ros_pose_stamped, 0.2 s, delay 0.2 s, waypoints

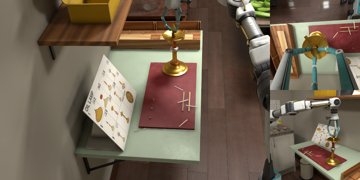R 403 -792 1105, 0 -5 -100, 60 80 -4, 23, tips 0 -18 200, 13 10 198, -17 8 198. Base. Camera 384 891 2134, 12 -75 -65, -99 -8 -10
pose: {position: {x: 0.4028, y: -0.7921, z: 1.1051}, orientation: {x: 0.317, y: 0.948, z: -0.024, w: 0.008}}
gripper: {position: 0.0231}
thumb: {thumb_x: 0.0000, thumb_y: -0.0178, thumb_z: 0.1996}
index: {index_x: 0.0134, index_y: 0.0102, index_z: 0.1984}
middle: {middle_x: -0.0173, middle_y: 0.0081, middle_z: 0.1984}
base: {forward: 0.0000, left: 0.0000, turn_left: 0.000}

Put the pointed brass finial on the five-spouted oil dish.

pose: {position: {x: 0.4030, y: -0.7905, z: 1.1051}, orientation: {x: 0.600, y: 0.800, z: -0.019, w: 0.012}}
gripper: {position: 0.0084}
thumb: {thumb_x: 0.0000, thumb_y: -0.0030, thumb_z: 0.1949}
index: {index_x: -0.0059, index_y: 0.0016, index_z: 0.1914}
middle: {middle_x: 0.0049, middle_y: -0.0038, middle_z: 0.1893}
base: {forward: 0.0000, left: 0.0005, turn_left: 0.000}
